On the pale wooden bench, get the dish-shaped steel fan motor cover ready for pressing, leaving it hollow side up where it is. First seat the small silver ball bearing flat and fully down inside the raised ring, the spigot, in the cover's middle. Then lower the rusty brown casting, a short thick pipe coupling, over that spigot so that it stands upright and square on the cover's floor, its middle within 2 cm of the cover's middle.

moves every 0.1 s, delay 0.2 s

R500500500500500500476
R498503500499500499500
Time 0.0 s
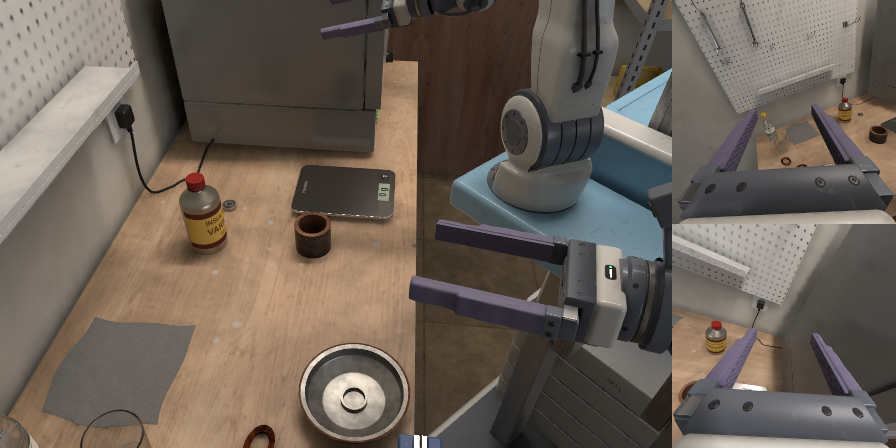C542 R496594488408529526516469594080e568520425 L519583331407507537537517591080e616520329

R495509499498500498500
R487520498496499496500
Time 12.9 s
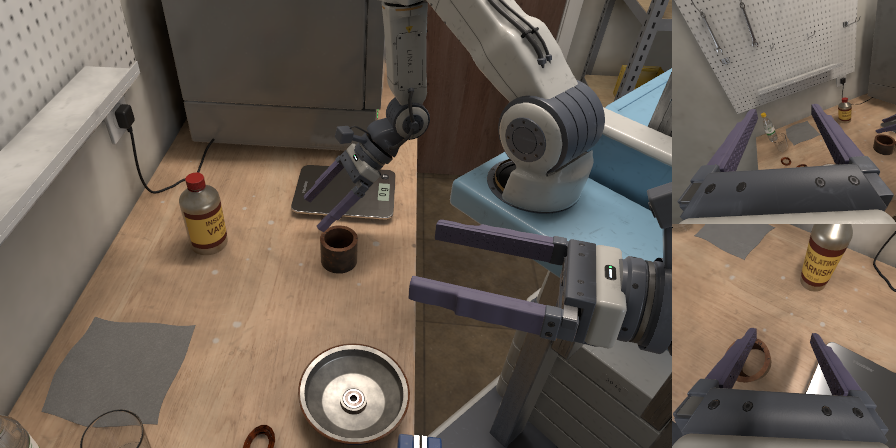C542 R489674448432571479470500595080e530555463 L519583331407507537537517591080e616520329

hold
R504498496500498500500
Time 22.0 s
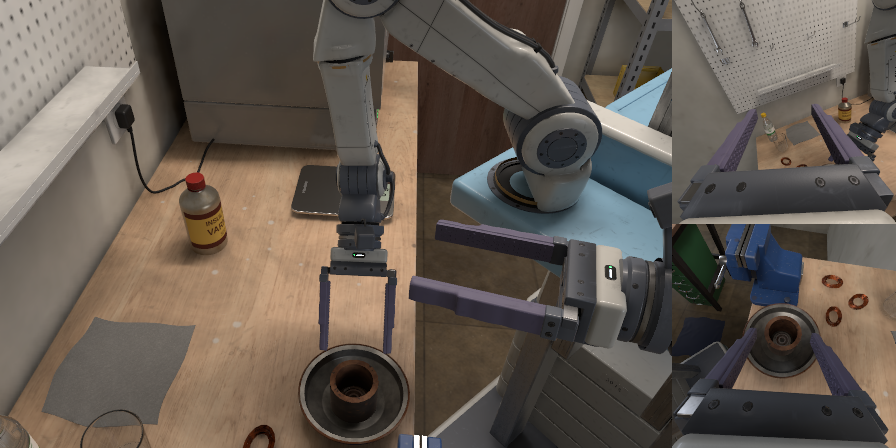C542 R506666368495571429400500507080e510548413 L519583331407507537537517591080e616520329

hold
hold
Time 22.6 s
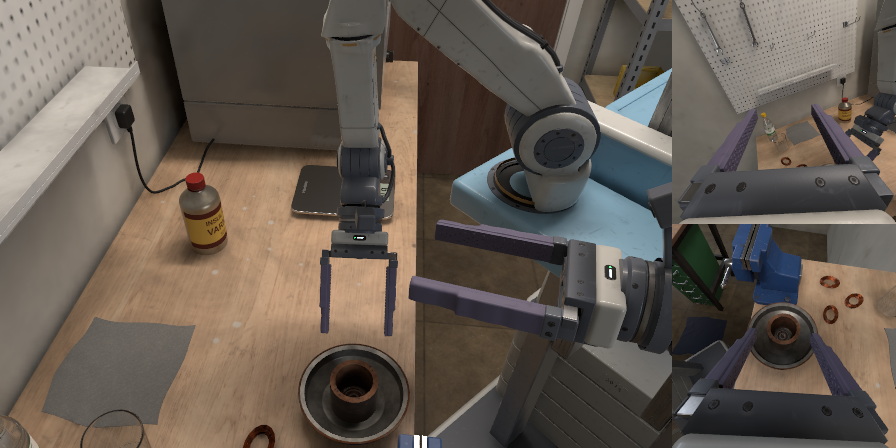C542 R507664370495571429400500507080e512545415 L519583331407507537537517591080e616520329

hold
hold
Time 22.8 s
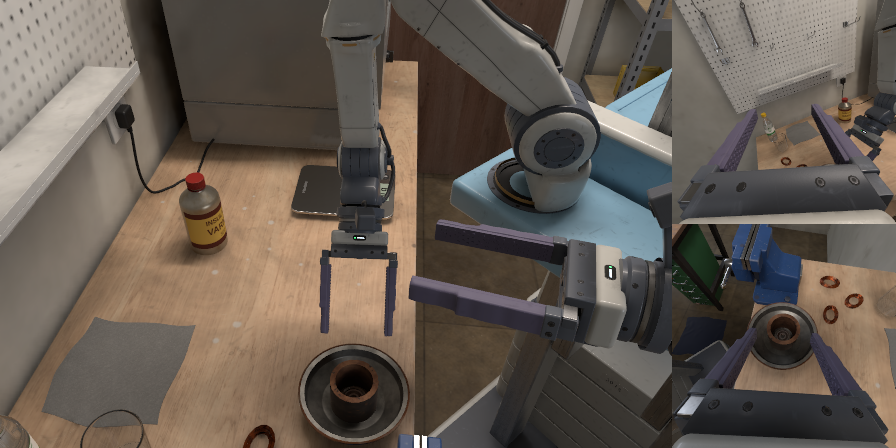C542 R507664370495571429400500507080e512545415 L519583331407507537537517591080e616520329

hold
hold
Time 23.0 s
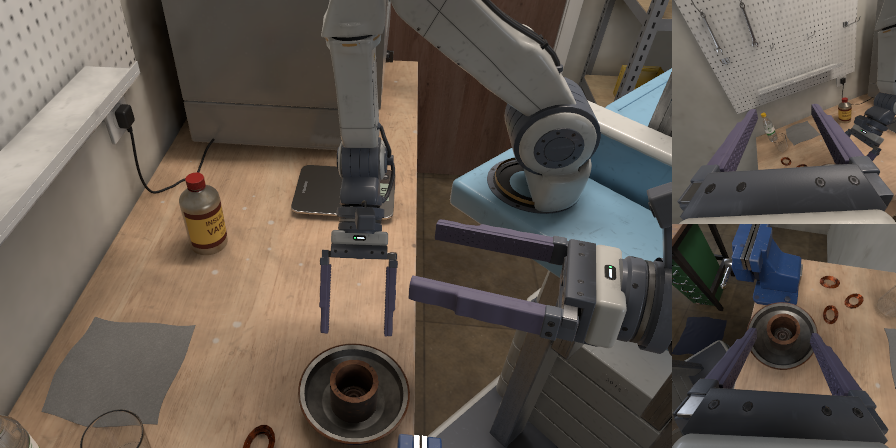C542 R507664370495571429400500507080e512545415 L519583331407507537537517591080e616520329

done
